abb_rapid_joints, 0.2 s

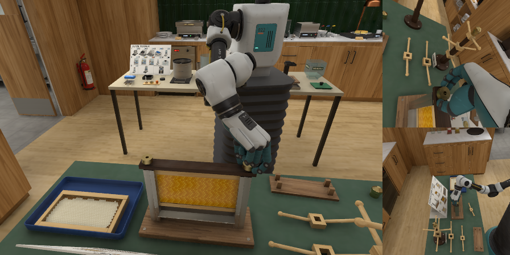R joints 47 9 81 34 -100 -36, 606 -220 249, 0 -1 -100, 70 72 0, 27, tips 15 25 125, 24 68 125, 6 67 125, -10 40 66, -21 39 60. Torso joints 414. Base. Camera 1013 -395 599, -86 7 -50, 9 100 -2
MoveAbsJ [47.1,9.0,81.3,34.0,-99.9,-36.5], vmax, fine, tool0;
g_MoveTo 26.8;
Set_thumb [15.4,25.5,124.7];
Set_index [24.0,67.5,125.1];
Set_middle [6.2,67.1,125.3];
Set_ring [-9.6,39.9,66.4];
Set_little [-21.1,38.8,59.6];
Set_torso [414.4];
Set_base [0.0,0.0,0.0];

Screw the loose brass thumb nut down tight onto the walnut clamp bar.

MoveAbsJ [53.5,10.6,70.0,43.1,-105.1,-53.9], vmax, fine, tool0;
g_MoveTo 9.5;
Set_thumb [16.4,41.5,119.7];
Set_index [23.0,61.5,123.1];
Set_middle [6.2,61.1,122.3];
Set_ring [-9.6,39.9,63.4];
Set_little [-21.1,38.8,56.6];
